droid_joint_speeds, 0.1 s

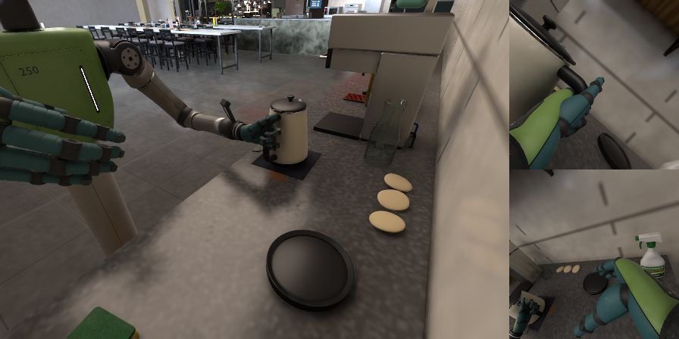R joints 58 43 -22 103 81 -74 64, 579 -161 357, -1 85 -52, 100 -2 -6, 96, tips 15 -12 123, 21 106 124, 4 106 125, -13 107 122, -28 104 102. L joints -1 38 -6 110 -3 -7 118, 585 267 144, 66 -75 -4, -74 -63 -24, 0, tips 70 -92 79, 22 -59 82, 5 -42 70, -11 -37 70, -30 -55 84. Camera 888 -272 470, -44 70 -56, 85 53 -1

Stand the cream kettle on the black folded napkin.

[0.00, 0.00, 0.00, 0.00, 0.00, 0.00, 0.00, 0.00, 0.000, 0.000, 0.000, 0.000, 0.000, 0.000, 0.000, 0.000, 0.000, 0.000, 0.000, 0.000, 0.000, 0.000, 0.000, 0.00, 0.00, 0.00, 0.00, 0.00, 0.00, 0.00, 1.00, 0.000, 0.000, 0.000, 0.000, 0.000, 0.000, 0.000, 0.000, 0.000, 0.000, 0.000, 0.000, 0.000, 0.000, 0.000]
